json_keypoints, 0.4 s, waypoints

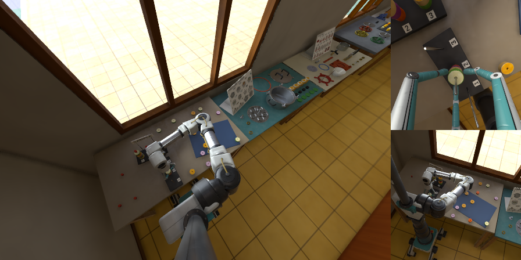R 314 22 83, 0 0 -100, -89 -46 0, 46, tips 0 -29 199, 25 15 199, -25 15 199. Base. Camera 35 -41 1093, 40 -26 -88, -55 -83 0
{"arm": {"points": [314.4, 21.9, 202.6, 343.4, 37.4, 82.6, 285.1, 7.2, 82.5], "thumb": [0.0, -29.3, 199.2], "index": [25.3, 14.8, 199.1], "middle": [-25.2, 14.5, 199.4]}, "base": [0.0, 0.0, 0.000]}

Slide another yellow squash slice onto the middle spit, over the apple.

{"arm": {"points": [325.6, 13.7, 276.8, 360.2, 31.9, 156.8, 290.8, -4.0, 156.8], "thumb": [0.0, -35.1, 199.2], "index": [30.4, 17.3, 199.0], "middle": [-30.3, 17.4, 199.4]}}
